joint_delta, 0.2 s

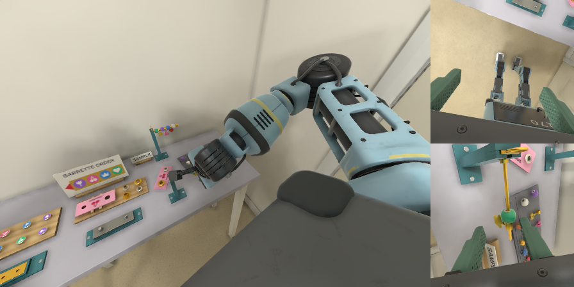R joints 134 43 -121 136 -129 75 10, 459 -191 953, 58 -6 -81, 82 4 58, 48. L joints 156 39 -86 112 -47 104 -100, 332 155 1240, 0 0 -100, 0 -100 0, 110. Torso joints 431. Base. Head -37 40. Camera 169 -51 1350, 61 -45 -65, -60 -80 0

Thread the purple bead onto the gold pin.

R502502500501502500498500 E501499
